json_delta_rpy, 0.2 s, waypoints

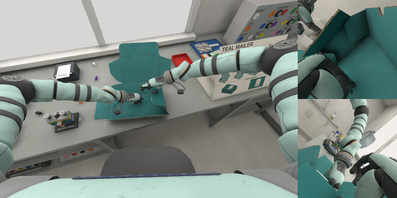R 433 -6 118, -4 43 -90, -7 90 44, 32, tips 12 9 91, 13 70 92, 5 37 63. L 431 42 12, 10 -27 -96, -32 90 -29, 0, tips 17 -37 68, 14 -43 105, 5 -37 63. Base. Head -1 55. Camera 87 -2 599, 54 -1 -84, -3 -100 0

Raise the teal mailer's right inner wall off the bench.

{"right": {"position": {"x": -0.5, "y": -20.0, "z": 0.0}, "rotation": {"roll": 0.1, "pitch": 0.1, "yaw": 0.0}, "thumb": {"thumb_x": 0.3, "thumb_y": -0.7, "thumb_z": 0.1}, "index": {"index_x": -0.2, "index_y": -0.2, "index_z": 0.1}, "middle": {"middle_x": 0.0, "middle_y": -0.7, "middle_z": -0.6}}, "left": {"position": {"x": 0.2, "y": 0.3, "z": -12.0}, "rotation": {"roll": 0.9, "pitch": 0.3, "yaw": 0.2}, "thumb": {"thumb_x": 0.0, "thumb_y": -0.1, "thumb_z": 0.1}, "index": {"index_x": -0.9, "index_y": -6.5, "index_z": 0.9}, "middle": {"middle_x": 0.0, "middle_y": 0.0, "middle_z": -0.1}}, "base": {"forward": -0.1, "left": 0.2, "turn_left": 0.0}, "head": {"pan": -0.1, "tilt": -0.4}}
